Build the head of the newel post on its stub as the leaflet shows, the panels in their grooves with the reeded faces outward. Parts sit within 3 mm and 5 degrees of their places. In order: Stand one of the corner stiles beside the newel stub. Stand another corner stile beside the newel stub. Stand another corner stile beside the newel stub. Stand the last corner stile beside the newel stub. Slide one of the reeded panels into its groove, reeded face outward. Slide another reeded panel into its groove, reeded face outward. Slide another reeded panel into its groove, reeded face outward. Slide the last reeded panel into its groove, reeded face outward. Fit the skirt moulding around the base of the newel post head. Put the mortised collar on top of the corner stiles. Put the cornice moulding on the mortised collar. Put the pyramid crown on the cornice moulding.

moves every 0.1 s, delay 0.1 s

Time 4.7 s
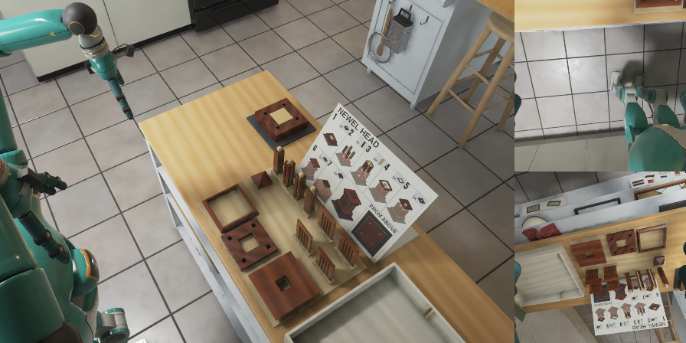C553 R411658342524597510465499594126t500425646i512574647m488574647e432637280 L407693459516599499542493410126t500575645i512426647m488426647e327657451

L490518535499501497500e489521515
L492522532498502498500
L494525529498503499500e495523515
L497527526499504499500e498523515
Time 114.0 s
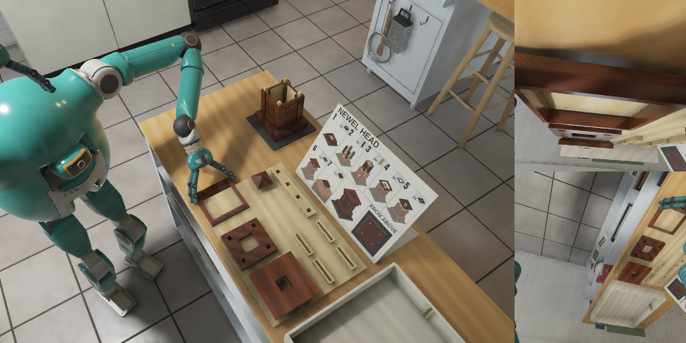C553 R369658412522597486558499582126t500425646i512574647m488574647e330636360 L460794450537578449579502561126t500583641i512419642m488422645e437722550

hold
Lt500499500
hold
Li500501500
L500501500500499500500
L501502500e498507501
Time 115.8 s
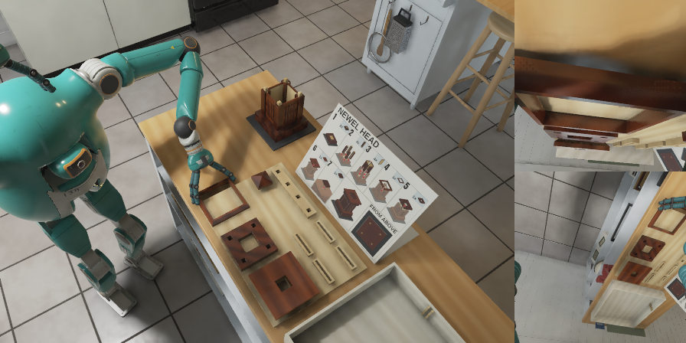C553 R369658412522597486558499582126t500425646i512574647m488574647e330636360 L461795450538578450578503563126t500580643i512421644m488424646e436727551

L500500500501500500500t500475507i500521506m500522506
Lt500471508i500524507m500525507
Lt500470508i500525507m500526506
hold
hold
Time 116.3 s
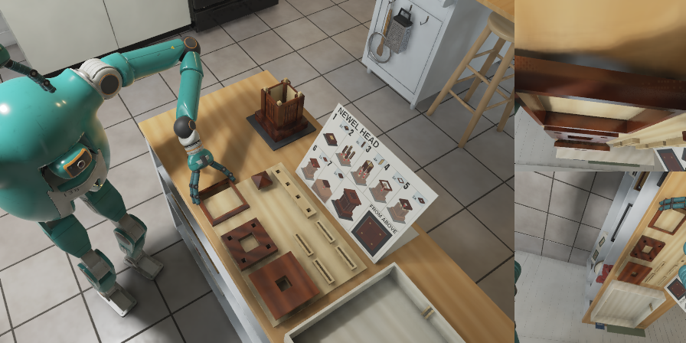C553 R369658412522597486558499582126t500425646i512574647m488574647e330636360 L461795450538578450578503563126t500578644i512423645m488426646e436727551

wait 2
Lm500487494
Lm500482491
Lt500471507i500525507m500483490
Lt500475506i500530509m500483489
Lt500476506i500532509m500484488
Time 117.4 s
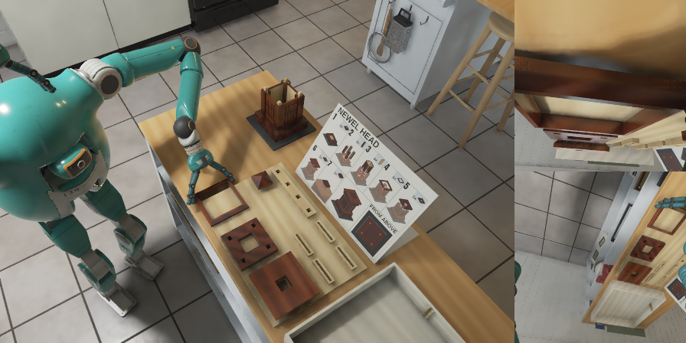C553 R369658412522597486558499582126t500425646i512574647m488574647e330636360 L461795450538578451578502563126t500574645i512419643m488398629e436727551

hold
hold
L500499500
L500496500e498502502
L500493500e497502503
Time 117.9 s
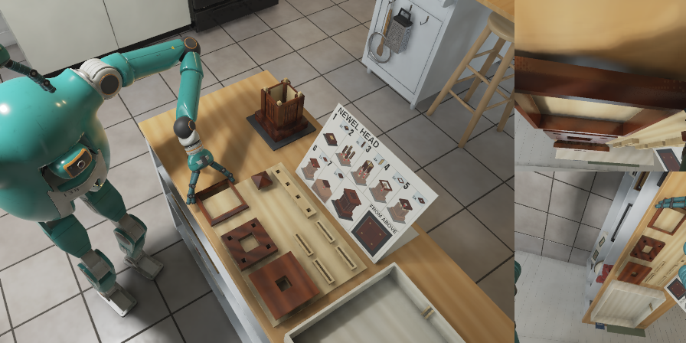C553 R369658412522597486558499582126t500425646i512574647m488574647e330636360 L461795450538578451578502563126t500574645i512419643m488396628e436727551

L499491500e498499503
L500489500
L500489500
L501489500
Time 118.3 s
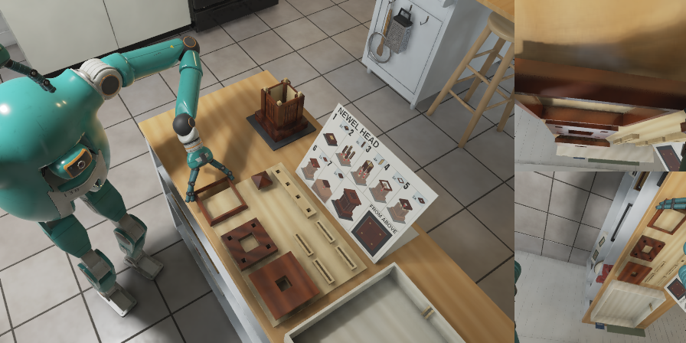C553 R369658412522597486558499582126t500425646i512574647m488574647e330636360 L460791451537578451578503563126t500573646i512419643m488396628e435726552

L500491500
hold
hold
L500500500
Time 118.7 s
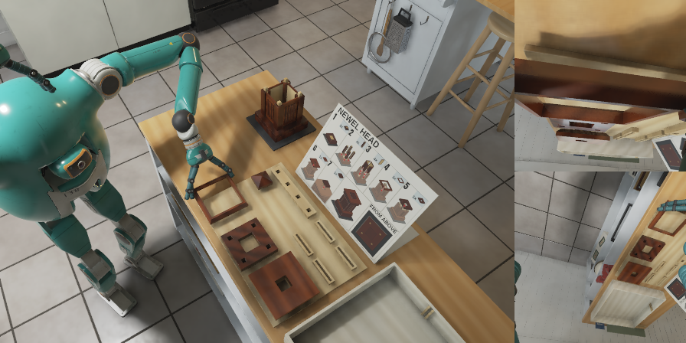C553 R369658412522597486558499582126t500425646i512574647m488574647e330636360 L461788450538578450578503563126t500573646i512419643m488396628e436723552

hold
L501499500
L507495501
L514490503
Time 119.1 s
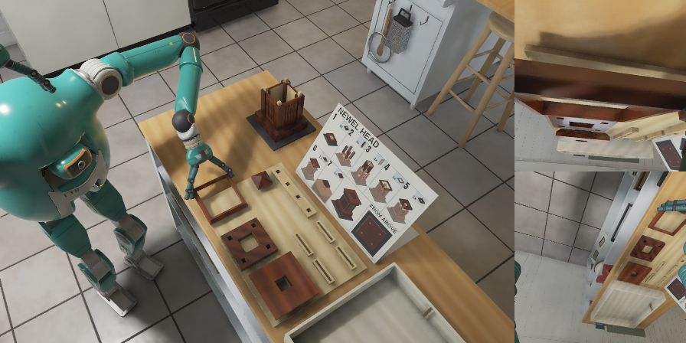C553 R369658412522597486558499582126t500425646i512574647m488574647e330636360 L461787450538578450578503563126t500573646i512419643m488396628e436723552

L520484507
L524481510
L526479513
L526478516
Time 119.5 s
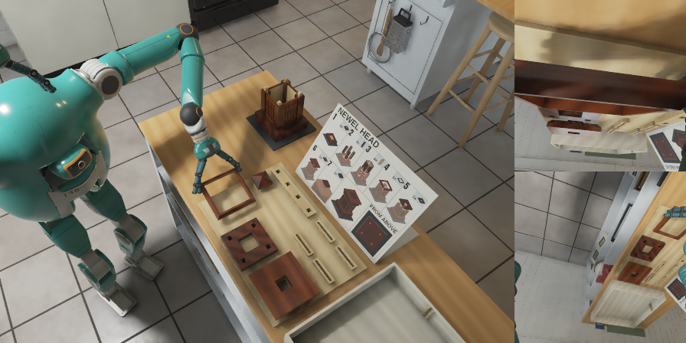C553 R369658412522597486558499582126t500425646i512574647m488574647e330636360 L469781453538578451578503563126t500573646i512419643m488396628e436713553

L525478519
L523479520
L522479522
L521479523
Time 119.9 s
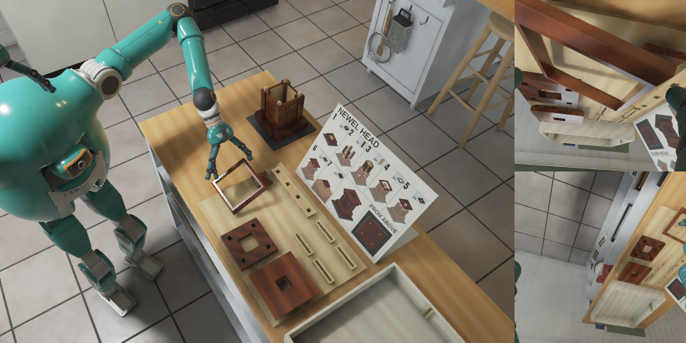C553 R369658412522597486558499582126t500425646i512574647m488574647e330636360 L480772461538578450578503563122t500558650i512440650m488396628e432695553

L519480524499500500500e486461493
L518480525e486469495
L518480527e485478499
L517481528
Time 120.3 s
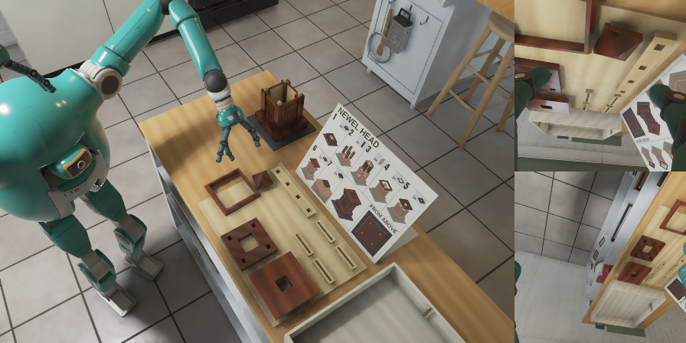C553 R369658412522597486558499582126t500425646i512574647m488574647e330636360 L488762472538578450578503563110t500551651i512451652m488396628e426677550

L516481528499500500500
L515480529499500499500
L513483530
L513483531
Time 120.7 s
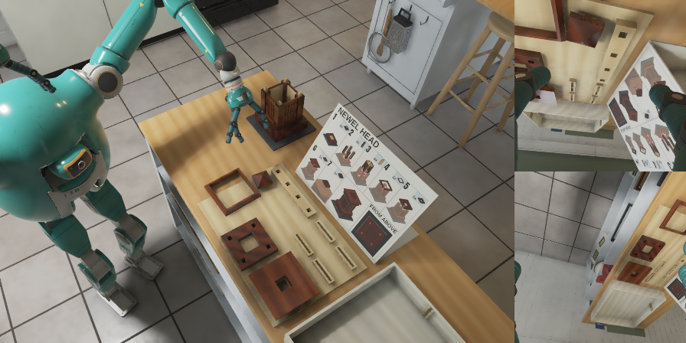C553 R369658412522597486558499582126t500425646i512574647m488574647e330636360 L496754485539577449577503563110t500551651i512451652m488396628e419673553

L513484531499500500500
L513484532499500499500
L512486532
L512486533499500499500
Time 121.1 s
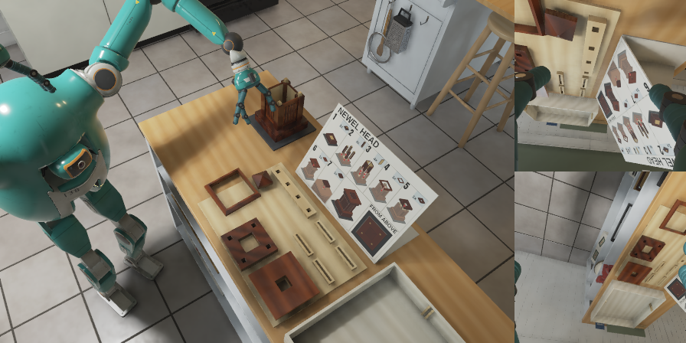C553 R369658412522597486558499582126t500425646i512574647m488574647e330636360 L501747498539576449577503563110t500551651i512451652m488396628e415673556

L511487534
L511488534
L510490535499500499500
L510492535
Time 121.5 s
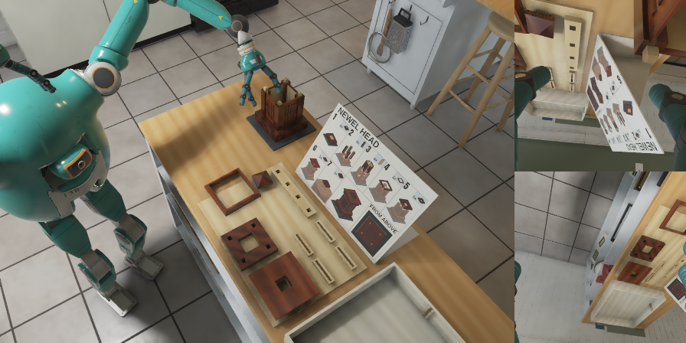C553 R369658412522597486558499582126t500425646i512574647m488574647e330636360 L506741513540576448577503563110t500551651i512451652m488396628e413674558

L511494536499499499500
L510497536499499499500
L510502536498499498500
L510507535498500498500
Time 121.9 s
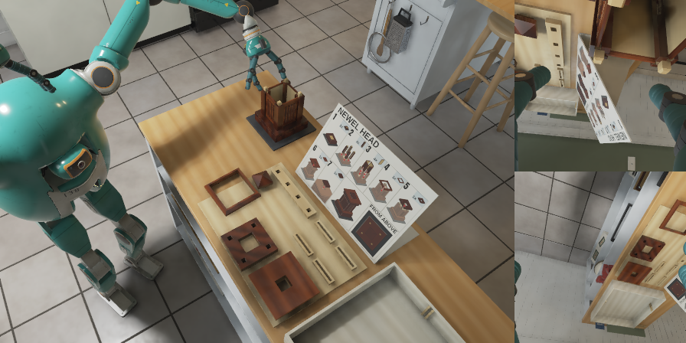C553 R369658412522597486558499582126t500425646i512574647m488574647e330636360 L510738529541574447577503564110t500551651i512451652m488396628e413676559

L510514529498500498500
L508518521498499498500
L505519511
L502515503
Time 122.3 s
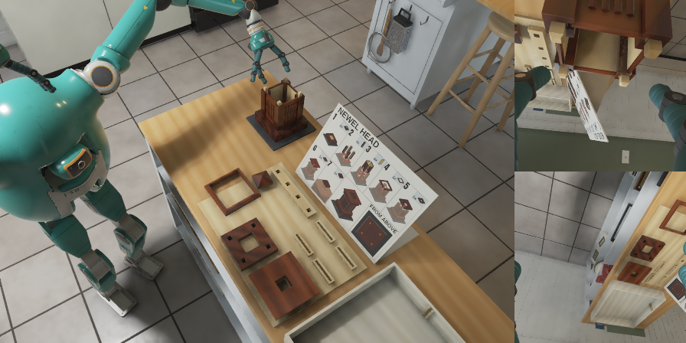C553 R369658412522597486558499582126t500425646i512574647m488574647e330636360 L514743542543571444577503564110t500551651i512451652m488396628e418681558

L500509500
hold
hold
hold
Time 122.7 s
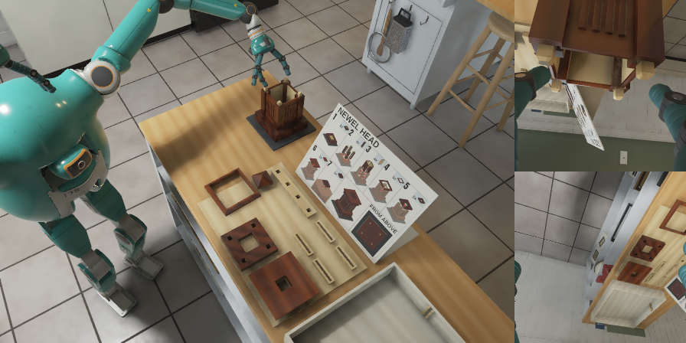C553 R369658412522597486558499582126t500425646i512574647m488574647e330636360 L514747542544571445577503564110t500551651i512451652m488396628e420682558

L500495500t500533489i500463488m500518512
L500490500t500537486i500465488m500515509
L498490497501500500500i500470488m500511506
L495493492502501501500t500516492i500484491m500503501
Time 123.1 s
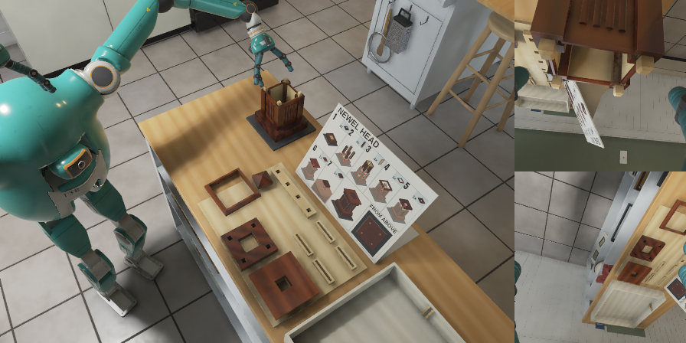C553 R369658412522597486558499582126t500425646i512574647m488574647e330636360 L514745542544571445577503564126t500574645i512427646m488408636e419682558

L489495480504501503500t500507496
L483497467507501506500e487488502
L477500456510502507500
L473502450511502508500
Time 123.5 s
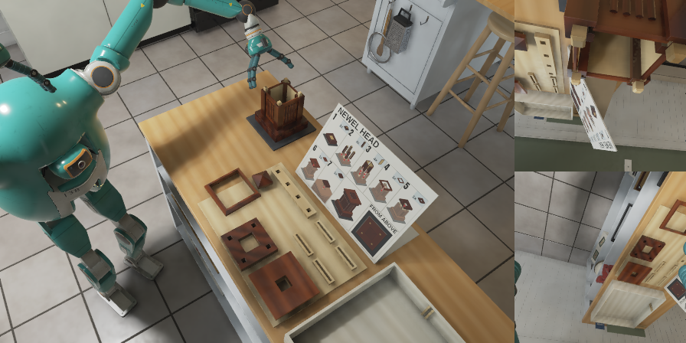C553 R369658412522597486558499582126t500425646i512574647m488574647e330636360 L510743534540576449577502563126t500590636i512412638m488411637e415678559

L471507447512502509500
L471509445513502509500
L471512444513502509500
L471514445512502509500e520507492
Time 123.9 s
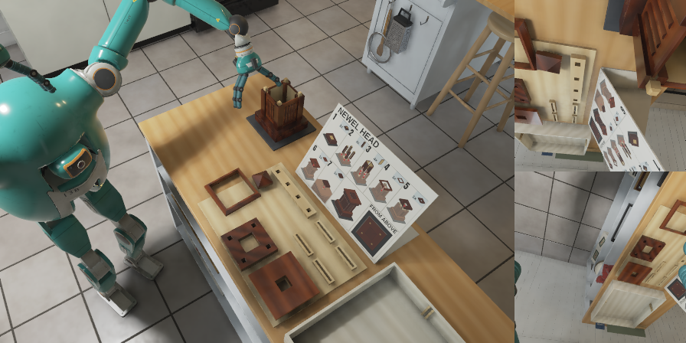C553 R369658412522597486558499582126t500425646i512574647m488574647e330636360 L498746511528588463579501561126t500590636i512411637m488411637e413671555

L471517445512503509500
L472519447512503508500
L474523450512502508500
L477524453511501507500e549574484
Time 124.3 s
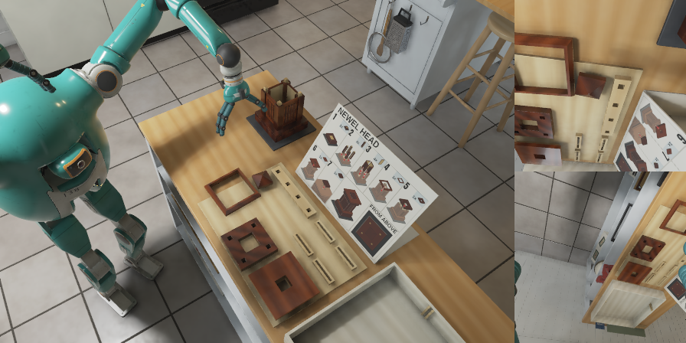C553 R369658412522597486558499582126t500425646i512574647m488574647e330636360 L484754487515597479581500558126t500590636i512411637m488411637e426679552

L479528455510501506500e545569471
L479533458510501505500e538559463
L482536466508501504500
L486538474506501504500
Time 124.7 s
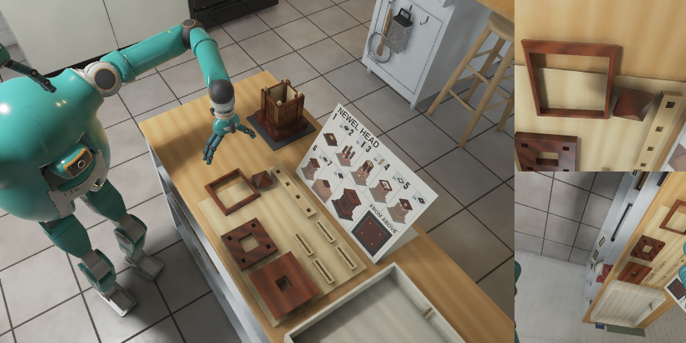C553 R369658412522597486558499582126t500425646i512574647m488574647e329636360 L475766468505600494582499557126t500590636i512411637m488411637e445709541

L492534483503501502500
L495532491502501501500
L498526496501500501500
L499520499
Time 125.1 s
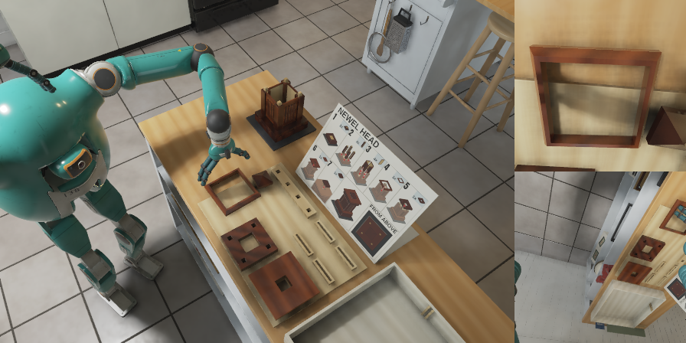C553 R369658412522597486558499582126t500425646i512574647m488574647e329636360 L470781460502600500583498556126t500590636i512411637m488411637e450722532

L499512500
hold
hold
hold
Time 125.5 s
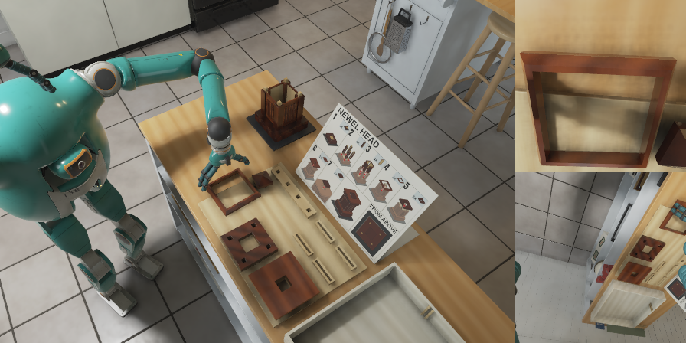C553 R369658412522597486558499582126t500425646i512574647m488574647e329636360 L470787459501600501583499556126t500590636i512411637m488411637e450725531

L500504500t500492505i500506504m500505504
L500508499
L500511499t500493505m500506504
L500512499499500500500t500495503i500505503m500507504
L500511500t500496503i500505503m500507504
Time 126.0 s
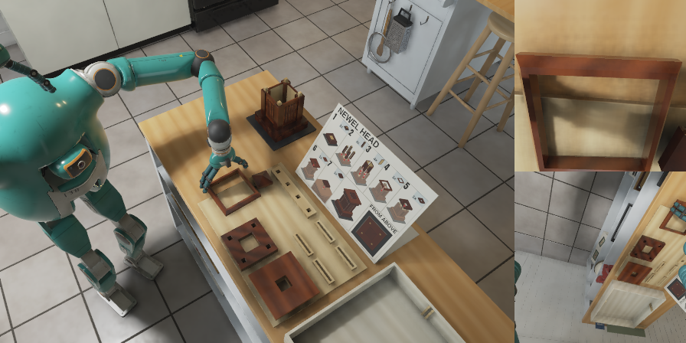C553 R369658412522597486558499582126t500425646i512574647m488574647e329636360 L470790459501600501583499556126t500583641i512416641m488415641e450726531

L500510500t500495503
L500507500t500496502i500504503m500505503
L500505500t500496502i500504503m500505503
Lt500501499i500505503m500501500
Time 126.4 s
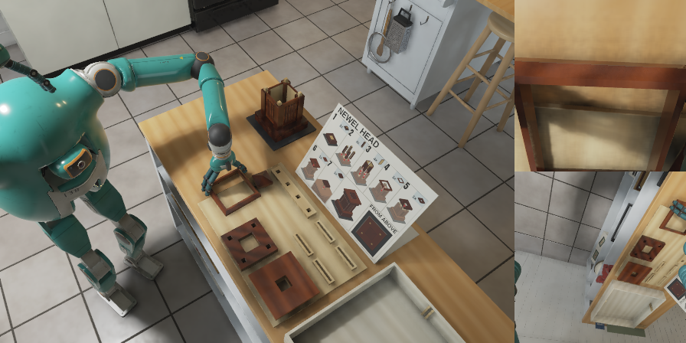C553 R369658412522597486558499582126t500425646i512574647m488574647e329636360 L470794459501600500583499556126t500579644i512421644m488421644e449728531

Lt500496501i500504501m500505502
Lt500485505i500511503m500513504
Lt500473507i500518505m500521506
Lt500471508i500521506m500523507
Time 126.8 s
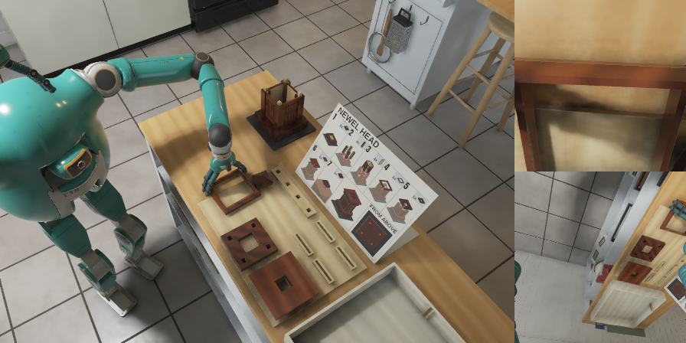C553 R369658412522597486558499582126t500425646i512574647m488574647e329636360 L470795459501600500583499556126t500578644i512423645m488423645e449728531

Lt500470508i500521507m500523507
Lm500524507
Li500521506
hold
